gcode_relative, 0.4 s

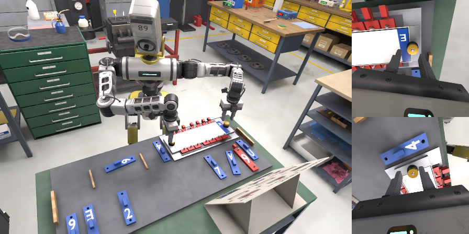R 392 96 98, 1 0 -100, -98 -21 -1, 40. L 253 432 102, 0 0 -100, -8 100 0, 40. Base. Camera 1161 13 860, -77 11 -63, 8 99 7

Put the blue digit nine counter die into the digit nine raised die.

T1 G91 G1 X41.9 Y-100.8 Z9.0 A0.1 B0.0 C6.4 S26.1
T2 G91 G1 X11.6 Y-16.4 Z42.6 A0.0 B-0.3 C43.3 S40.3
